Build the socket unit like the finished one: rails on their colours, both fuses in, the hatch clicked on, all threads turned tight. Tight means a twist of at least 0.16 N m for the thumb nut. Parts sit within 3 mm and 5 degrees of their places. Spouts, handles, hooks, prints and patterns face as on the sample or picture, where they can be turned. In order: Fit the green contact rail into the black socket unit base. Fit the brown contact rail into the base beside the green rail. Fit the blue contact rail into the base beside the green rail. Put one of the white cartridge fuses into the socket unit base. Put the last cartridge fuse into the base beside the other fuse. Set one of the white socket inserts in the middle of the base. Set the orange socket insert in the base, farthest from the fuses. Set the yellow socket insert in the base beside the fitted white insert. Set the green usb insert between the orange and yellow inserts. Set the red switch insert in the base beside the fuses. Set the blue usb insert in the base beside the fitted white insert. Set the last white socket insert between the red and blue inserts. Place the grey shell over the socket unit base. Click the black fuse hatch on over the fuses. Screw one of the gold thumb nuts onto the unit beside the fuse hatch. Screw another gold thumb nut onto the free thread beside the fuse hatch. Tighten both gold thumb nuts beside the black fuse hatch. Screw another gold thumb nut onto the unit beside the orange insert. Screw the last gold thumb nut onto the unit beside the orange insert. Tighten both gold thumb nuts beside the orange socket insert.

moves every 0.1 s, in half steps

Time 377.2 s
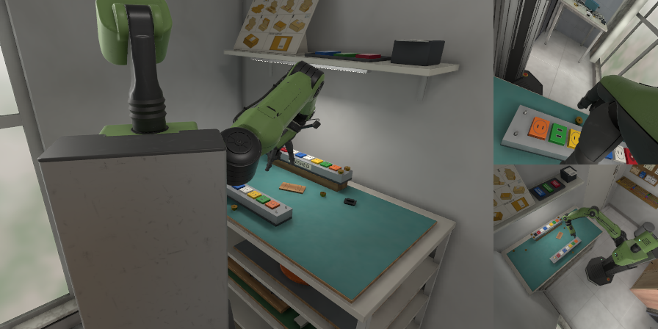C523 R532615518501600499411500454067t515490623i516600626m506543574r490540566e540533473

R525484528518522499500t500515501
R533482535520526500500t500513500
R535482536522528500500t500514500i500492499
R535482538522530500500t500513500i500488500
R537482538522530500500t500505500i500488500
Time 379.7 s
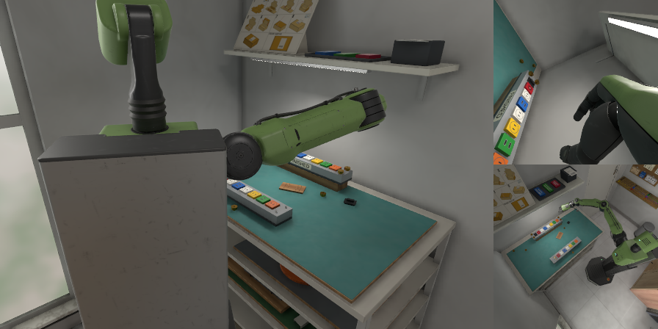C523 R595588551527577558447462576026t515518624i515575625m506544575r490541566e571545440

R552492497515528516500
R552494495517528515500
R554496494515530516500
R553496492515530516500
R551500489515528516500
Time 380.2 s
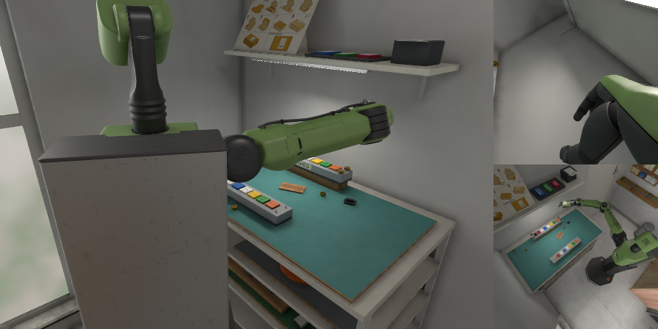C523 R610587550532573560476444580026t515518624i515575625m506544575r490541566e574553435

R550504487515530516500
R550508487513530516500
R548512487513530514500
R546514485512532512500
R538514487510534508500
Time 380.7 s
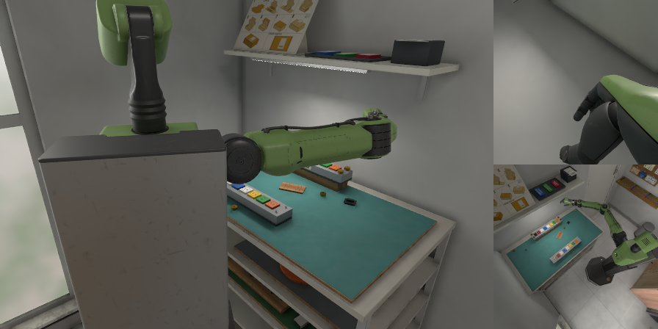C523 R624589546539570560507433574026t515518624i515575625m506544575r490541566e575561433

R530516484507534507500
R527518483510534510500
R527520481513530514500
R529524480513528516500
R527528479514528520500
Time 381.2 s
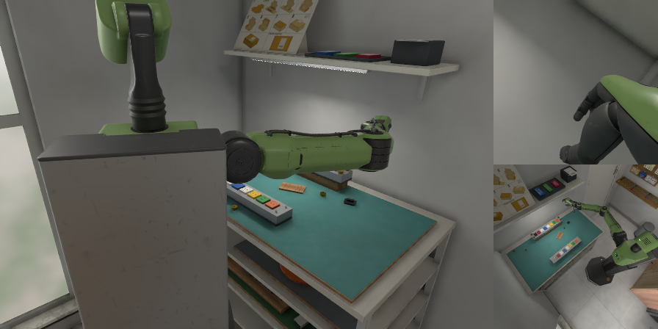C523 R632594540548570553536429560026t515518624i515575625m506544575r490541566e576569431

R523530480514526522500
R519530480514526520500
R515534481514526520500
R513538481514526520500
R509540482512528520500
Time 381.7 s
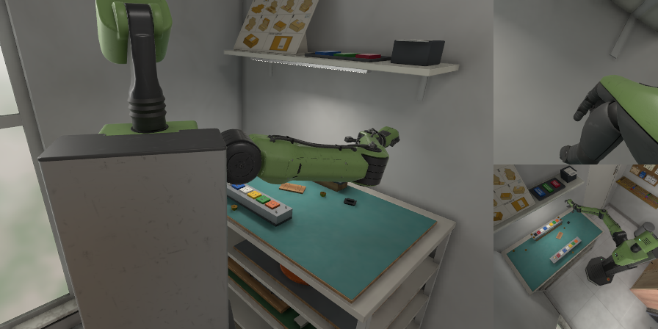C523 R637604535547572551563432539026t515518624i515575625m506544575r490541566e574579431

R505540483512528520500
R499542486512526522500
R495544485512526522500
R491544485510526523500
R488544488510526523500
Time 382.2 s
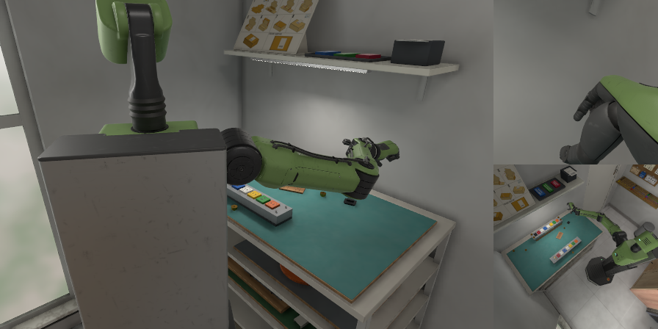C523 R637616531543576548583445513026t515518624i515575625m506544575r490541566e571589434

R484546489510526523500
R480548489508526523500
R472548493508526523500
R468548494508526523500
R462548495506528523500
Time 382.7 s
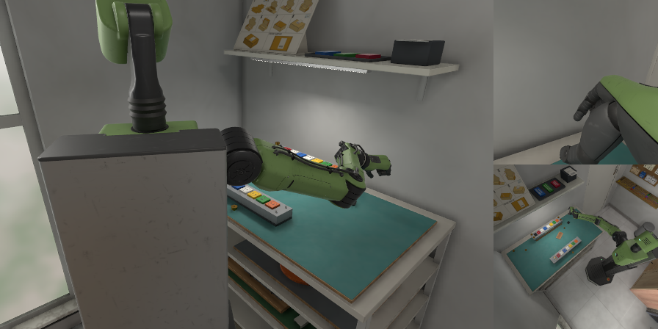C523 R630630528537581545593465487026t515518624i515575625m506544575r490541566e565598439

R458548495507528525500
R453548498506526523500
R447548500504526524500
R442546503502526524500
R440544503502524524500
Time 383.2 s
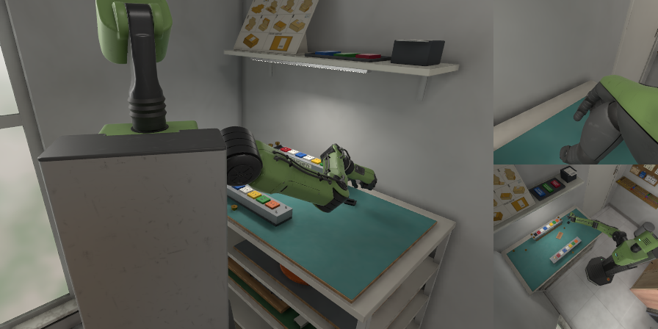C523 R616643528528587541592488462026t515518624i515575625m506544575r490541566e557605446

R448540503502520520500
R460534503501514514500
R478518502499506508500
hold
hold
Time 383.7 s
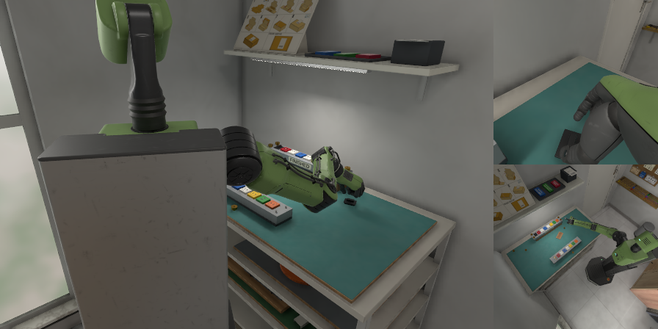C523 R607650528523589539588498452026t515518624i515575625m506544575r490541566e552608450

R500500500
R500502500
R500514500502498500500
R500528498504498499500
R500534498
R500528500502498502500
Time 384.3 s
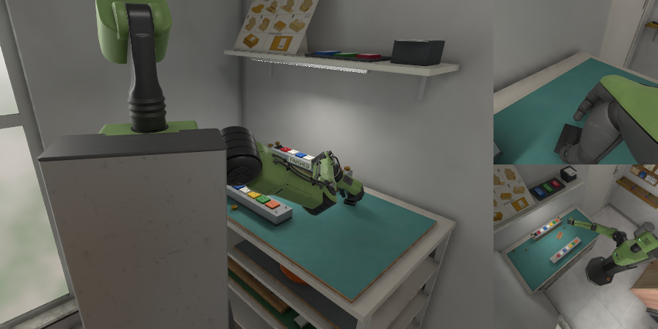C523 R607655528522589541588499453026t515518624i515575625m506544575r490541566e551610449

R500516500502500500500
hold
hold
hold
Rt500505500i500497500
R500500500500500500500t500506500i500496500
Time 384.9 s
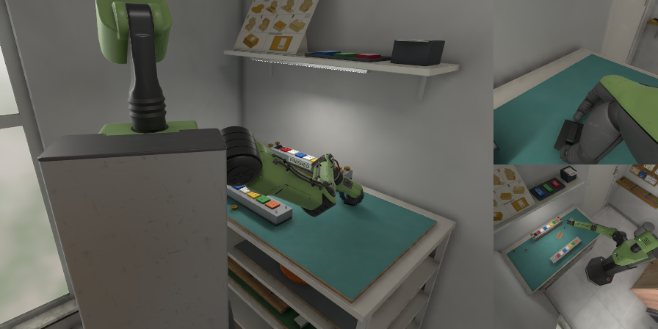C523 R607657528522588541589500453024t515520624i515574625m506544575r490541566e551611449

Rt500506500i500496500
Rt500505500i500496500
Rt499505500i499496500
Ri499496500
Rt499500500i500496500
Rt500504499
Rt500511497i501490498m500500498r500500498
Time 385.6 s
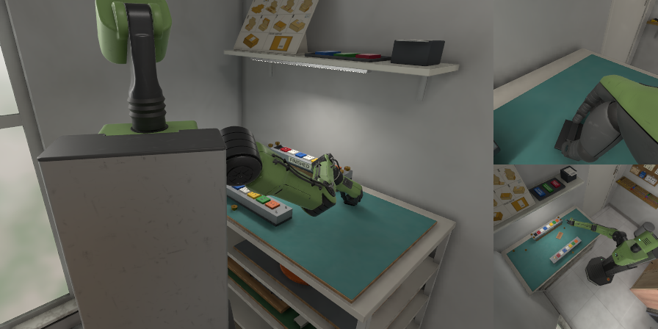C523 R607657528522588542588500453017t515525625i515569626m506544574r490541566e551611449

Rt501518495i502485495m500500497r500500497
Rt501519495i502483495m500500497
Rt501514497i502488497m500500497r500500497
Rt500512497i501490497m500500497r500500497
Rt500510498i501491498m500500497
Rt500509498i500492498m500500497r500500497
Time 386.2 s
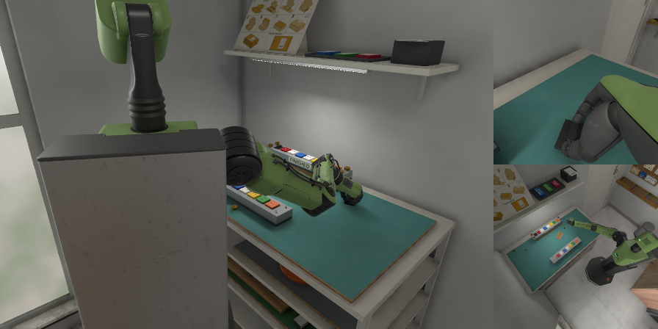C523 R607657528522588542588500453017t515525625i515570625m506544569r490541561e551611449

R498496500m500500497
R496476503498500498500t500511497i501490498m500500497r500501497
R491454504495498497500t500509498i501492499m500500497
R472454511490490500500m500501498r500501498
R451466521482478503500m500501498r500501499
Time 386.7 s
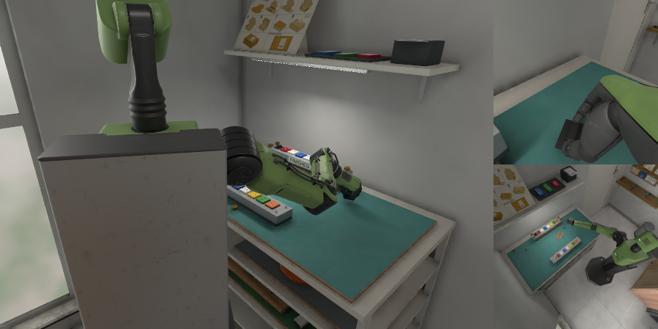C523 R604650529521590538590497456017t515526624i515570626m506544564r490542557e552609450

R436478530481472506500
R428484531485470505500
R421490533498472500500
R417494534510474500500
R430500527512480500500t501509498i501491498
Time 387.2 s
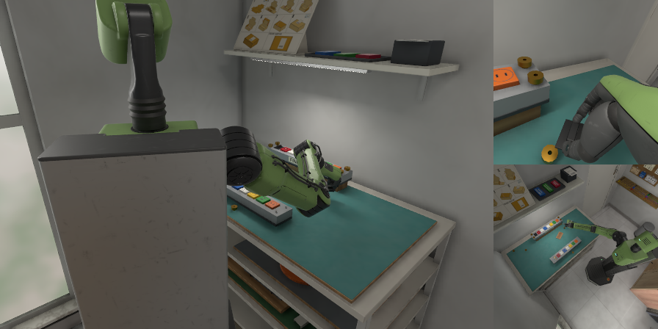C523 R586646536511593535598497479017t515526624i515570626m506545563r490543557e547613451

R449506520510486500500i501492498
R472506513506492501500
hold
hold
hold
B500500501
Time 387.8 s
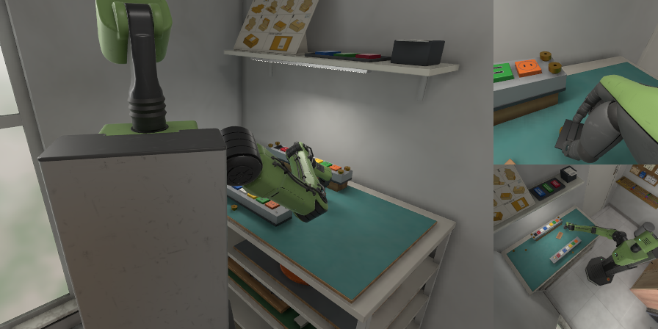C523 R577647540506591541599498488017t515526624i515570626m506545563r490543557e546616449

R500500500 B499500509
B497500523
R498500500 B496500540
R496498501 B495500553
R496498501500500500500 B493500562
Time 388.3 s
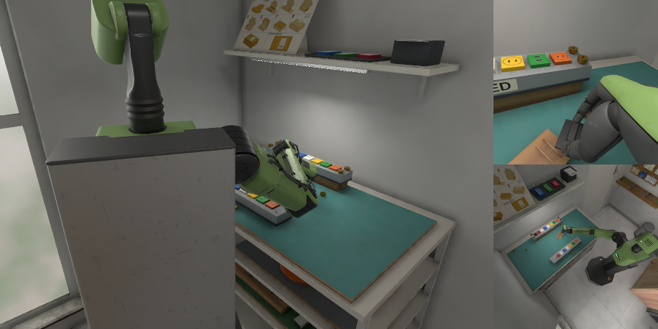C523 R560647551502591542600499499017t515526624i515570626m506545563r490543557e538616457

B492500567
R500498498 B492500569
B493500567
R498500500 B494500559
B495500548
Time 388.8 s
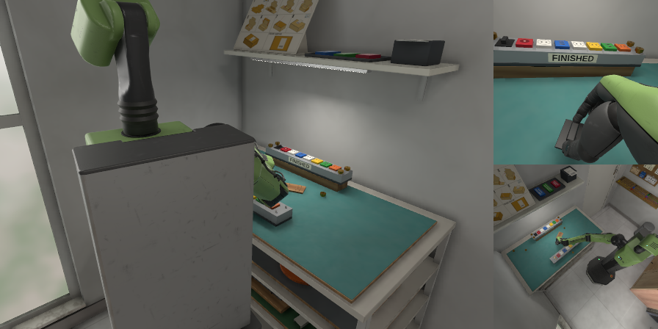C523 R515647568491591541597499524017t515526624i515570626m506545563r490543557e518616472

R502500500 B496500534
B498500519
hold
R502502502
hold
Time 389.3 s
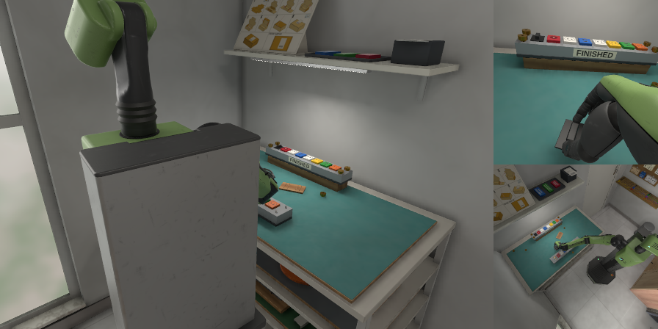C523 R503647570489591540595498531017t515526624i515570626m506545563r490543557e513616475

hold
hold
hold
hold
R484482499500494498500
R463466499497486496500
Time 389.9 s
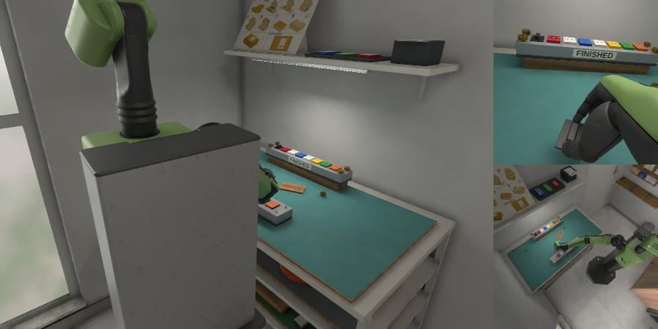C523 R504647570489591540595498531017t515526624i515570626m506545563r490543557e512616475

R447462500491476496500
R435468500489470494500
R420474498493468497500
R412478498503468504500
R416490495514474510500
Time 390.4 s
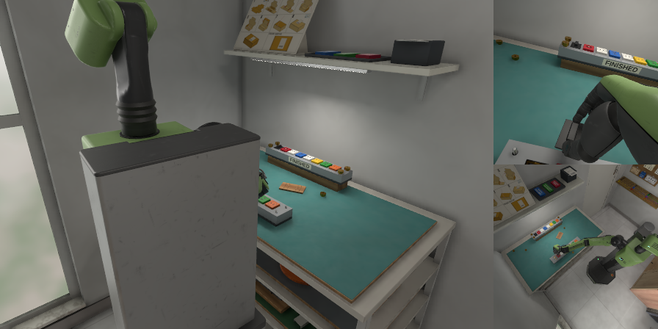C523 R484637570482593532583497556017t515526624i515570626m506545563r490543557e504617477

R426502493519482515500
R444520496513488514500i501491498
R463530499506492511500
R482522499
R492508499
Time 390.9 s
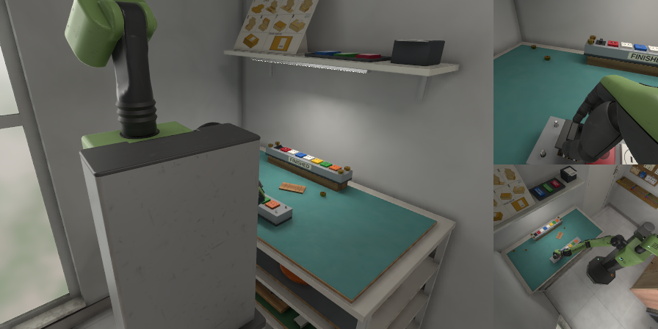C523 R470641569469587538577499564017t515526624i515570626m506545563r490543557e502622473

hold
hold
R500500500
R500502500498500498500
R500504500495498497500
R498506500
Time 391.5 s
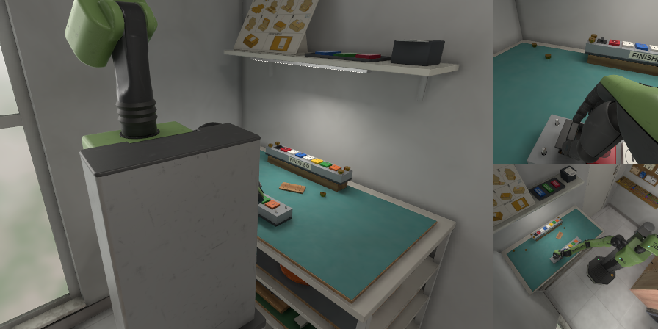C523 R470642569470588537576500565017t515526624i515570626m506545563r490543557e501622473

R500510500
R500512498
R500512498
R500510500500500500500
R500510500
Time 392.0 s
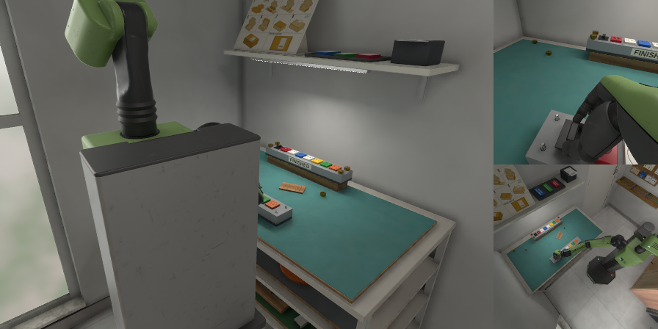C523 R470645569469588536576500565017t515526624i515570626m506545563r490543557e501623472

R500512500498500500500
R500512500
R500510500
R500508500
hold
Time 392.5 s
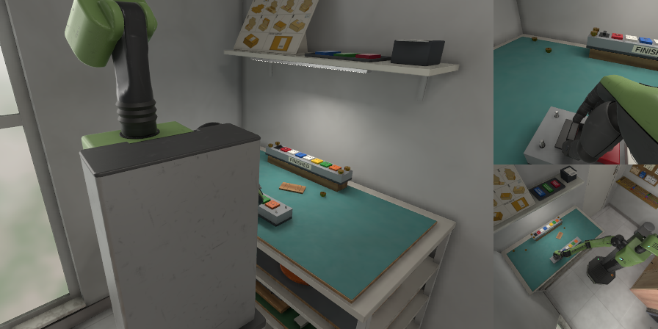C523 R470647569469588535576501565017t515526624i515570626m506545563r490543557e501623472

Rt500511497i501489497
Rt501513497i502487497r500501499
Rt501515496i502485496
R500510498t502524493i503477493
R500514498498500500500t502529490i504472490
R501520496
R501524496496500499500
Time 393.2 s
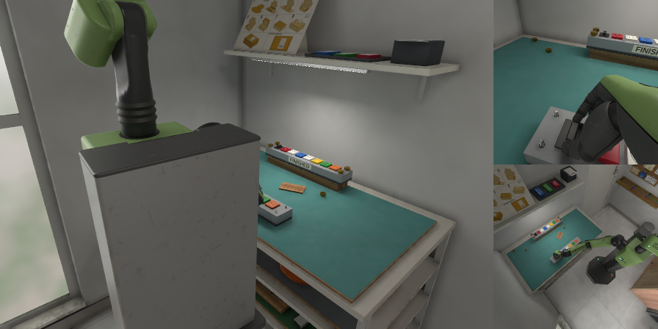C523 R470647569469588536576500565017t516526624i516570625m506545563r490543556e501624472

R503530495494502499500i504471490
R503534493492502499500
R503536495
hold
R502534498
hold
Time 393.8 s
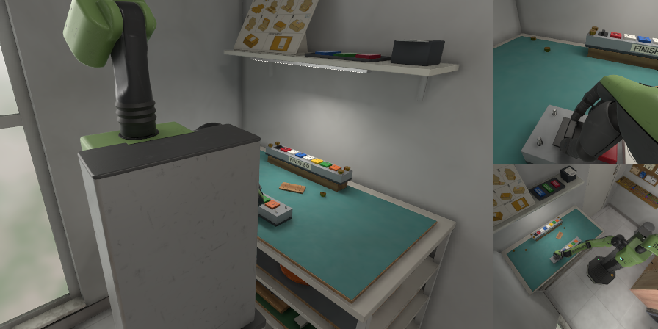C523 R470648568469588536576501565016t519527624i519571626m506545563r490543556e501624472

hold
R502536498
R503540495
R503544495491500498500
R503548495489500498500
R503548495
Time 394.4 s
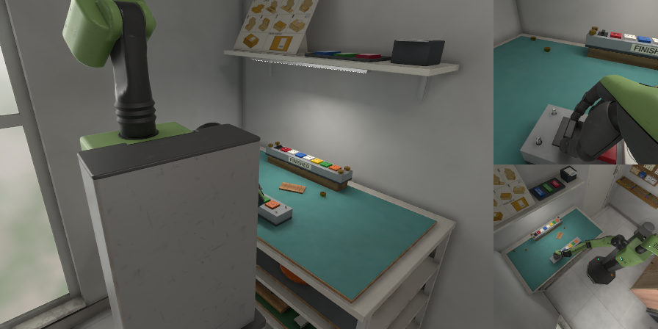C523 R471648568469588536576500565016t520527624i520571626m506545563r490543556e502624471

hold
R501548496
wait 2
R500536498492502499500
R501516504496500499500
R501508506498500500500
R499508504498500500500
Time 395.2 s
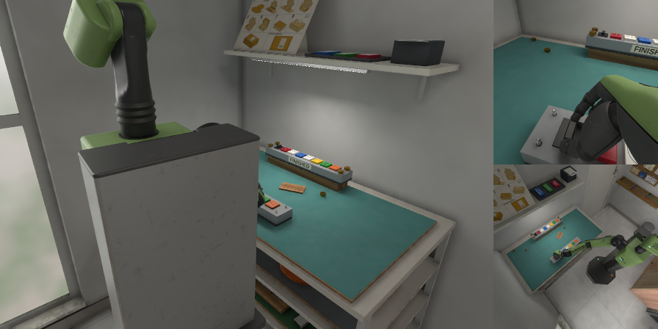C523 R471648568469588536576500565017t518526625i518570626m506545563r490543556e502624471

R500508502
hold
R500502502500500500500
hold
R500502502
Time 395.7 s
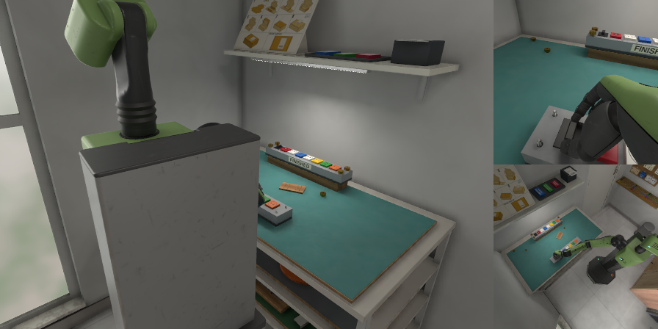C523 R471648568469588536576500565017t518526625i518570626m506545563r490543556e502624471

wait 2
Rt500527491i501473491r500499501
Rt499515495i500484495m500499504r500498504
Rt498500499i499498499m500498508r500497507
Rt499493500i499504500m500500507r500499505
Rt498493500i498505500m500500506r500499506
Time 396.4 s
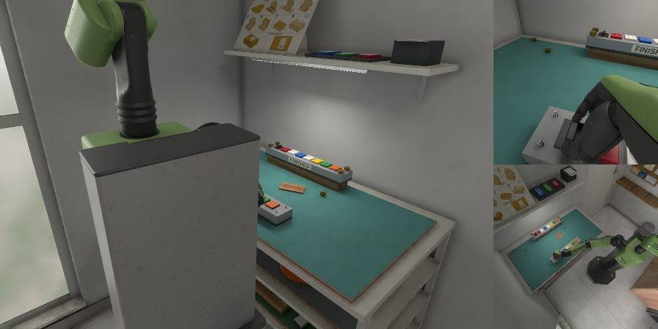C523 R471648569469588536576500565017t516525624i516570625m506543570r490541562e502624471

Rt498492500i498506500m500500504
Ri498506500m500500502
Rt500499500m500500502
Rm500500501r500500501
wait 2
R500490500t500503500i501498500
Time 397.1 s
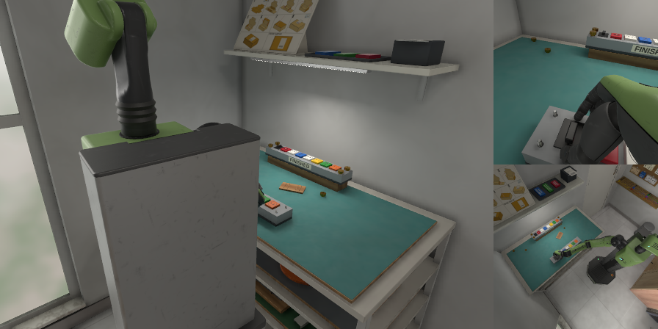C523 R471648569469588536576500565026t515519624i515576625m506543574r490540566e502624471

R500478500500502498500t501512498i502489498m500500498r500500498
R500470500t502521495i503479495m500500497r500500497
R500470500500502498500t501522494i502478494m500500497r500500497
R500480500t499491502i499508502m500500502r500500502
R500492500m500500502
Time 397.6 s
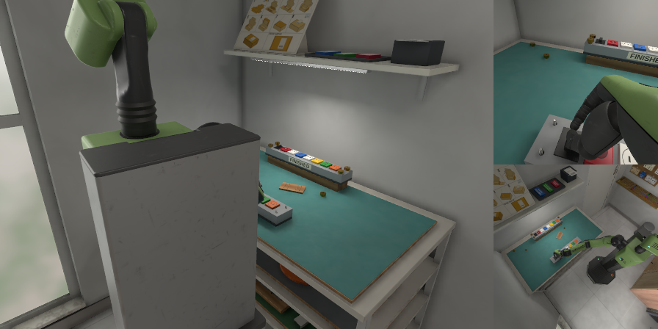C523 R471641568471589536577499564000t516538620i517557621m506543572r490540564e501622473

Ri498516504m500500502
hold
hold
B506500501
B517500504
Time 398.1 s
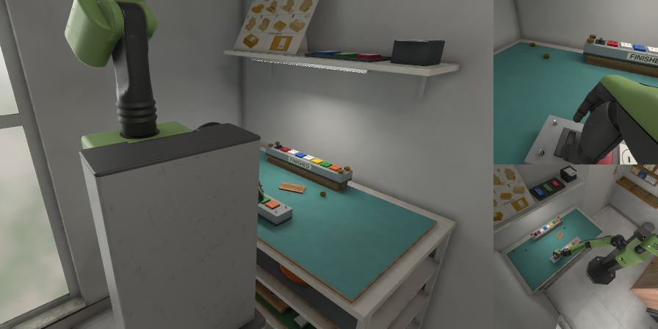C523 R470641569471588536577499564023t515520624i515573625m506543574r490540566e501622474

B529500507
B540500509
B549500511
B556501512
B561501514
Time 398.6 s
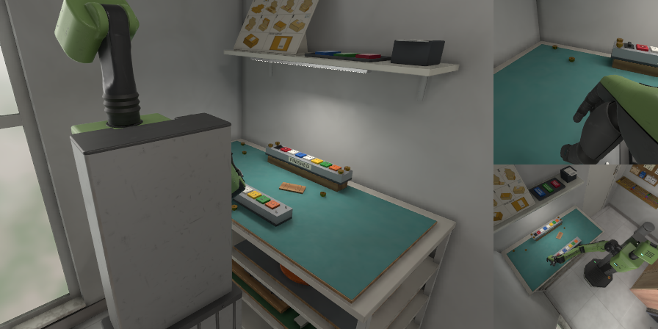C523 R450641588469588535574499567023t515520624i515573625m506543574r490540566e484622494

B564501513
B564501513
B562501513
B558501512
B551500511
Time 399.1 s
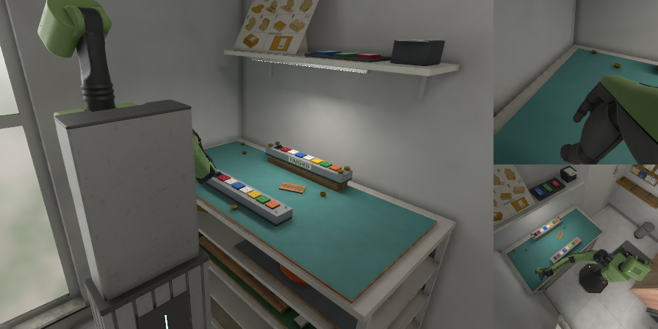C523 R418642614468589533571499571023t515520624i515573625m506543574r490540566e457622522

B542500509
B532500508
B521500506
B509500502
B507500495
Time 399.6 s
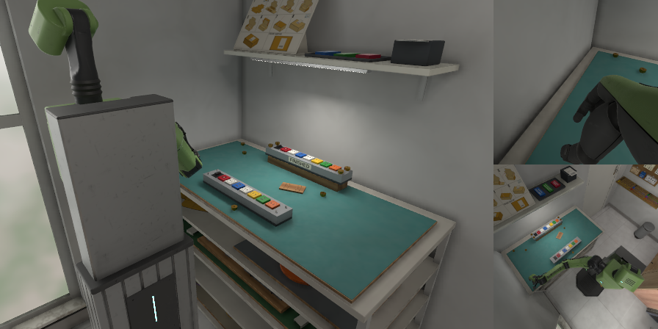C523 R403642626467589532569499572023t515520624i515573625m506543574r490540566e444622534

B515500485
B527499472
R495506507 B539499461
R499506506 B549498453
B556497446
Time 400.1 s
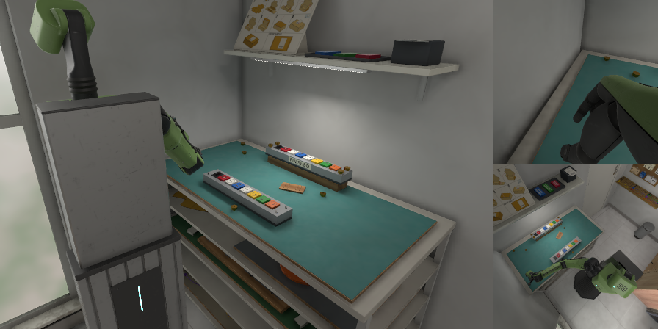C523 R415641638471588536577499564023t515520624i515573625m506543574r490540566e445622543

B561497440
R500500500500500500500 B564496439
B564496438
R502500500 B562496440
B558497445
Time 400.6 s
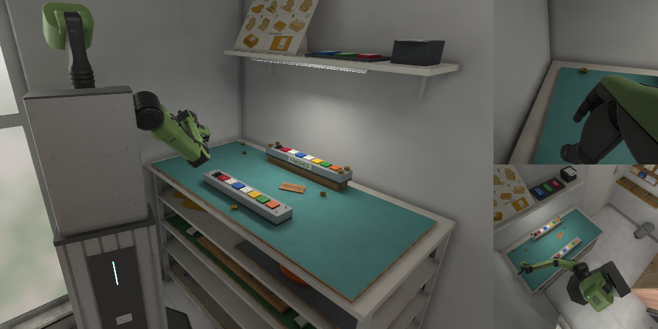C523 R443641660480589542590499544023t515520624i515573625m506543574r490540566e450622560

B552497450
R500500498 B543498458
B533498469
R499498496 B522499481
R499496496 B510499492
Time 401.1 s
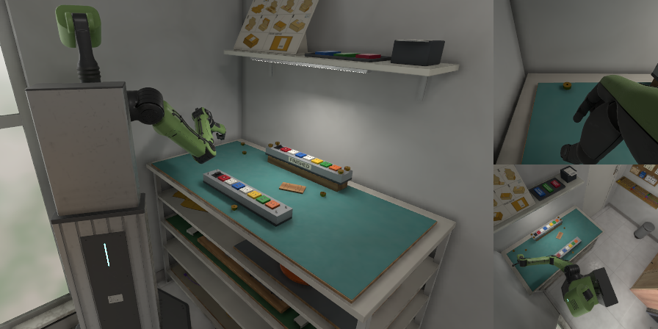C523 R462642670486589544595499531023t515520624i515573625m506543574r490540566e455622570

R498496498
hold
hold
hold
hold
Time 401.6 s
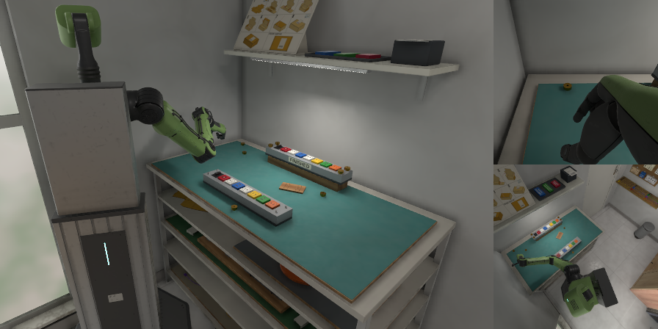C523 R462641670486589544595499531023t515520624i515573625m506543574r490540566e455622571

hold
hold
R514496497495500495500 B500500500
R528496499488498492500
R536498499480498489500
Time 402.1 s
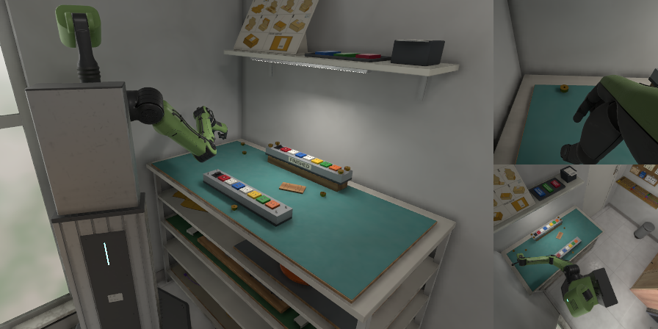C523 R465641670489591541595498531023t515520624i515573625m506543574r490540566e456621572

R542502496474496489500
R550506495472496489500
R562510493472496489500
R575514490472498491500
R585520486474500493500
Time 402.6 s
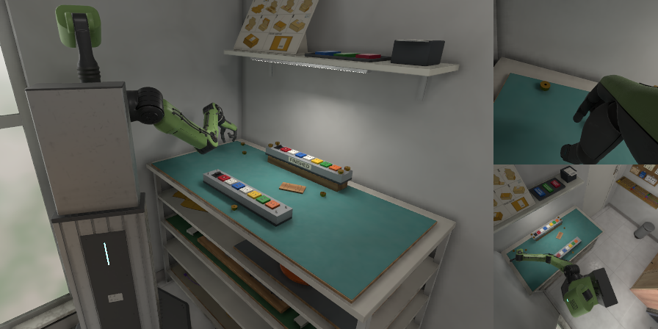C523 R481644668497599515594498535023t515520624i515573625m506543574r490540566e457613578

R585524485479502494500
R578526484481500495500
R561526487487500496500
R539524489494500499500
R519514492498500498500
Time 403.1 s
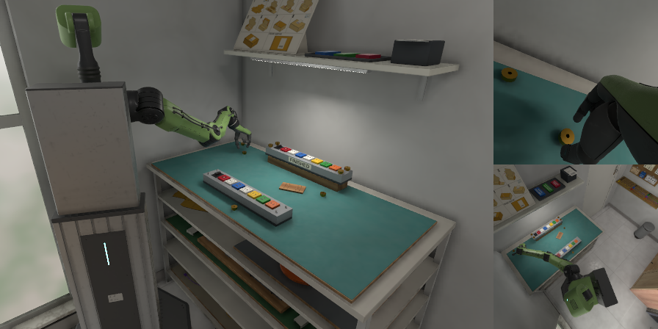C523 R499651664500600500594500535023t515520624i515573625m506543574r490540566e460607582

hold
hold
R500498500500500500500
hold
hold
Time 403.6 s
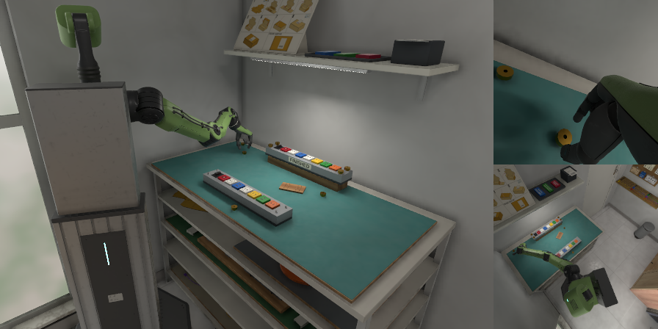C523 R500651663500600500594500535023t515520624i515573625m506543574r490540566e460607582

R500514500500498500500
R500528500500496500500
R498534500500496500500
R498528502500496500500
R498516500
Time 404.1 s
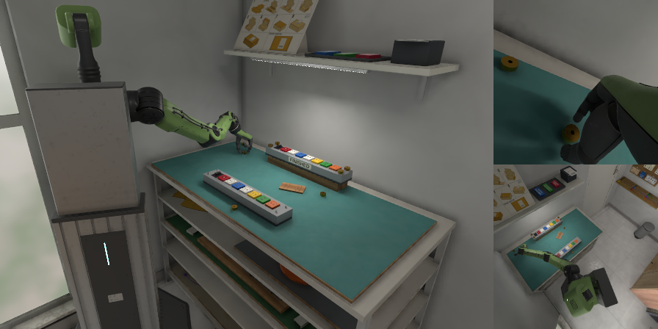C523 R500658663500600500592500538023t515520624i515573625m506543574r490540566e459608581

R500504500
R500500500
hold
Rt500505500i500496500
Rt500506500i500495500
Ri500495500
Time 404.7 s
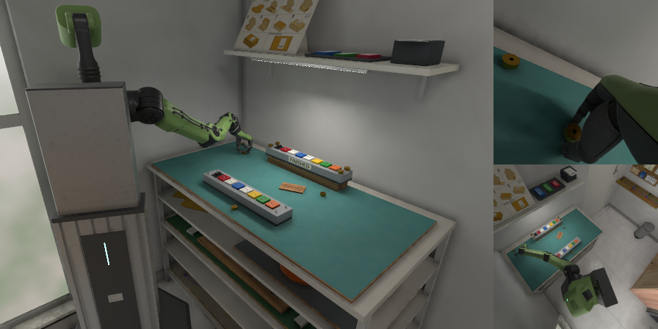C523 R500658663500600500592500538016t515525624i515569626m506543574r490540566e459608581

Rt500505500i500495500
Rt500504500i500495500
Rt500504500i500494500
Rt500501499i500497499
Rt500507498i501492498m500500499r500500498
Rt501513496i502488496m500500497r500500497
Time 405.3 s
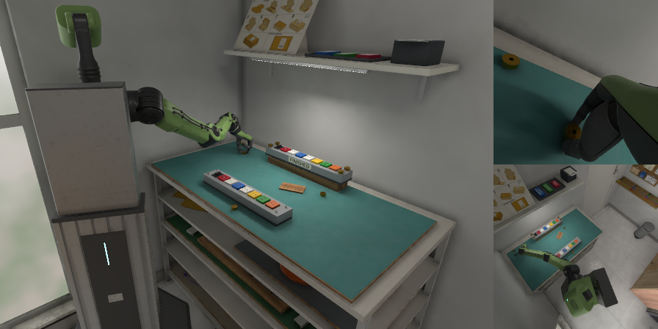C523 R500658663500600500592500538012t515528624i515565625m506543574r490540566e459608581

Rt501515496i502487496
Ri502486496m500500497r500500497
Rm500500497r500500497
Rt501510498i501491498m500500497
Rt501506499i501495499m500500497r500500497
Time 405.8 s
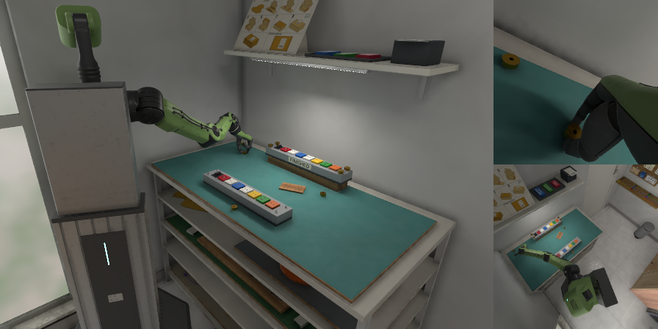C523 R500658663500600500592500538010t515529624i515564625m507543569r490540561e459608581

Rm500500497
Rr500501498
R500492500i500494498m500501498e500494500
R500480500e500480500
R500466500e500466500
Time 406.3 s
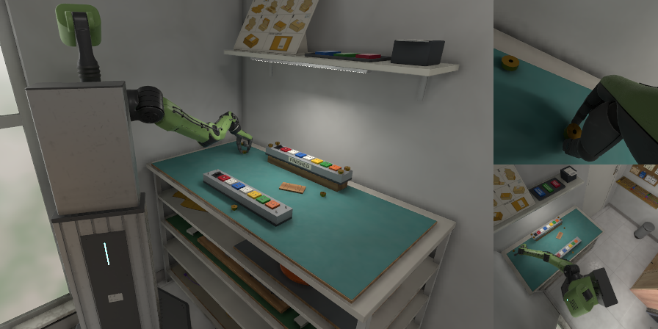C523 R500656663500600499592500538011t515528624i515565625m507544565r490541559e459606581

R500454500e500460500
R498448498e502460500
R498454500e502460500
R500460500e500460500
R500460500e500460500
